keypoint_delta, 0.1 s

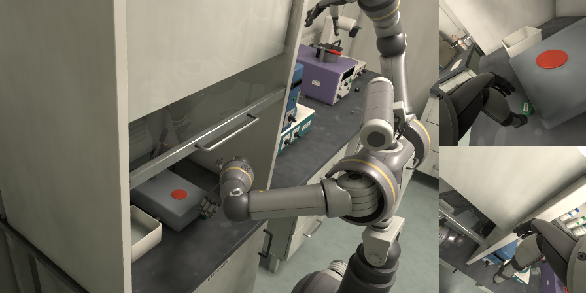R 350 375 1285, 0 100 0, -79 0 61, 81, tips 13 -10 103, 18 89 104, 3 90 105, -11 90 102, -24 88 86. L 59 1050 1199, -21 96 16, 56 -1 83, 52, tips 13 -7 105, 18 -72 106, 3 -72 105, -10 -72 102, -23 -73 92. Camera 1111, 5 54 84, 100 -10 0

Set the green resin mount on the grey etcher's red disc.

R500500500 L496524506495500490505499504t500496500i500504500m500505500r500505500l500503500
